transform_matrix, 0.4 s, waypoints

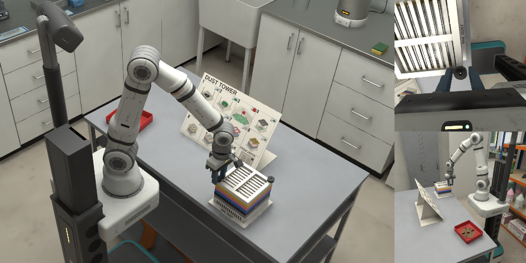R 292 -285 997, 1 0 -100, -100 2 -1, 35. Base. Camera -716 -1026 2283, 58 50 -65, 68 -73 6
matrix: -0.017 -1.000 0.006 0.292 -1.000 0.017 -0.001 -0.285 0.001 -0.006 -1.000 0.997; gripper: 0.035
base: 0.000 0.000 0.000

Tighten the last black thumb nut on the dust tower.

matrix: 0.741 -0.672 -0.001 0.292 -0.672 -0.741 0.002 -0.285 -0.002 -0.001 -1.000 0.997; gripper: 0.019
